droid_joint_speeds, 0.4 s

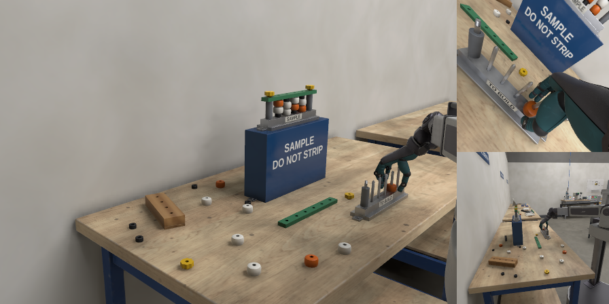R joints 78 83 123 36 -72 -76, 283 -592 50, 0 0 -100, 98 -18 0, 41, tips 15 19 122, 21 74 123, 4 75 123, -12 72 120, -27 73 108. Torso joints 670. Base. Camera 209 807 526, 39 -88 -27, -91 -41 0

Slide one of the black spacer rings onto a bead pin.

[0.00, 0.06, -0.004, -0.01, -0.05, 0.04, 0.56, 0.000, 0.000, 0.000, 0.000, 0.000, 0.000, 0.000, 0.000, 0.000, 0.000, 0.000, 0.000, -0.002, 0.005, -0.002, 0.000, 0.000, 0.000, 0.000]
